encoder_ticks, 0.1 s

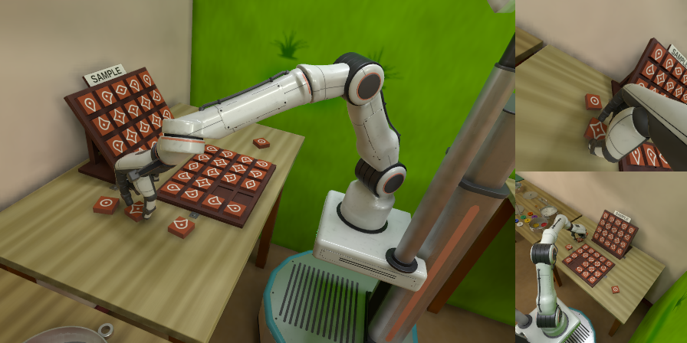R joints -41 29 83 -58 62 64, 653 378 28, 3 0 -100, 95 -30 3, 27, tips 21 31 177, 21 98 178, 9 62 105, -14 58 94, -30 55 84. Torso joints 327. Base. Camera 229 924 602, 19 -82 -55, -94 -31 14
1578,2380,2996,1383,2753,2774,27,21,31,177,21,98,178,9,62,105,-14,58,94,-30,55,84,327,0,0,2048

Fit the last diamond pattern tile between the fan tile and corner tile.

1579,2379,2998,1386,2744,2768,10,22,46,174,22,91,176,9,62,100,-14,58,90,-29,55,80,327,0,0,2048
